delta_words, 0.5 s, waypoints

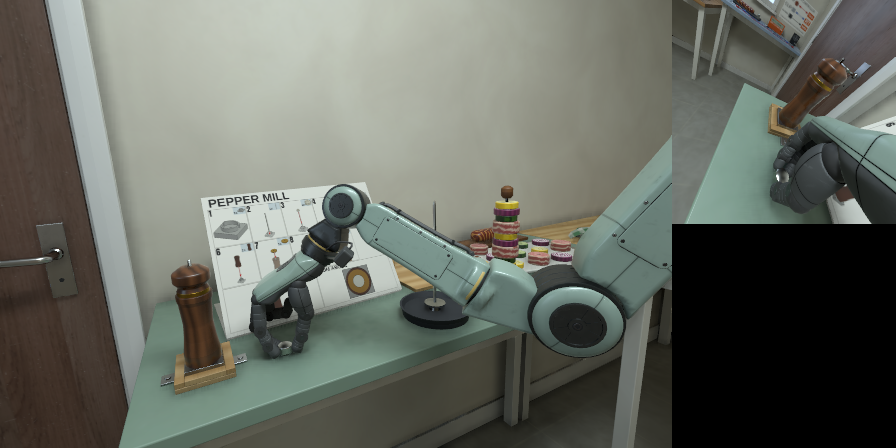R -108 305 519, 0 100 0, -100 0 0, 17, tips 19 36 149, 31 72 150, 8 73 150, -13 48 79. Base. Camera 325, -1 19 98, 100 6 0

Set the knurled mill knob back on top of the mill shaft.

R left 5 up 35 tipaway 0 close 15t501513497i499494498m500495499r500500493 B500500500
